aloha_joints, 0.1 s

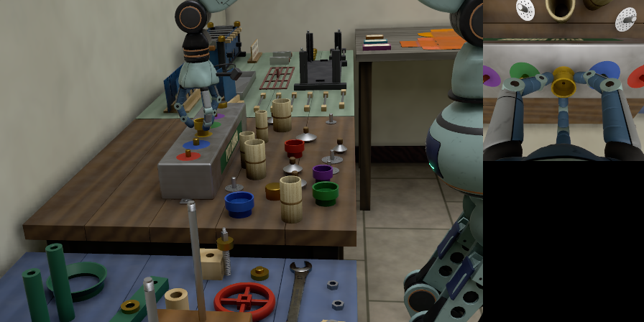R joints -3 46 72 -1 55 -57, 605 34 916, 0 0 -100, 50 87 0, 37, tips 0 -26 146, 23 13 146, -24 13 146. Torso joints 288. Base. Camera 252 1434 1352, 17 -92 -35, -98 -16 -6
[-0.056, 0.796, 1.252, -0.013, 0.966, -0.988, 0.26, 0.000, -0.026, 0.146, 0.023, 0.013, 0.146, -0.024, 0.013, 0.146, 0.288, 0.000, 0.000, 0.000]

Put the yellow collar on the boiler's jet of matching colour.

[-0.056, 0.797, 1.253, -0.013, 0.965, -0.987, 0.37, 0.000, -0.035, 0.146, 0.031, 0.018, 0.146, -0.031, 0.018, 0.146, 0.288, 0.000, 0.000, 0.000]
